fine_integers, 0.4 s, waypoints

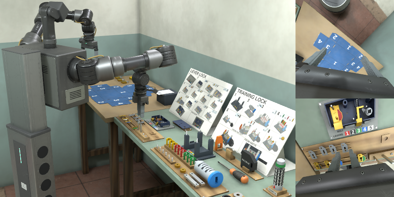R 442 -250 865, 0 0 -100, -42 -91 0, 27. L 561 292 1089, 0 0 -100, 0 100 0, 110. Base. Camera -1047 -1542 1609, 73 61 -31, 64 -77 0
44175,-24966,86475,-30640,6814,-3,2747,56142,29244,108855,-4,-31405,-2,11000,0,0,0

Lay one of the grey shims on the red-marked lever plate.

44094,-24916,82499,-30641,6817,16,2747,56127,29266,108857,-2,-31409,1,11000,1,0,-1
